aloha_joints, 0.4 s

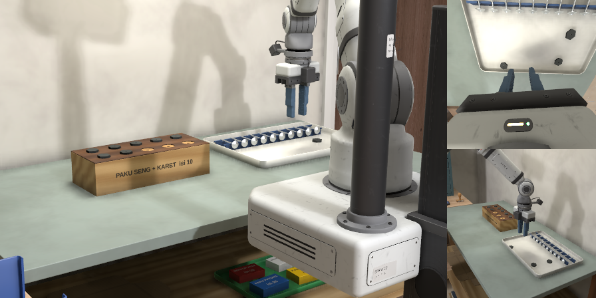R joints 28 35 99 0 47 -34, 548 -255 117, -1 1 -100, 10 -100 -1, 31. Torso joints 574. Base. Camera -813 948 506, 78 -56 -26, -58 -81 0
[0.484, 0.611, 1.727, 0.007, 0.812, -0.586, 0.28, 0.574, 0.000, 0.000, 0.000]

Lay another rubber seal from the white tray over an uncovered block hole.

[0.635, 0.724, 1.564, 0.002, 0.857, -0.755, 0.28, 0.574, 0.000, 0.000, 0.000]
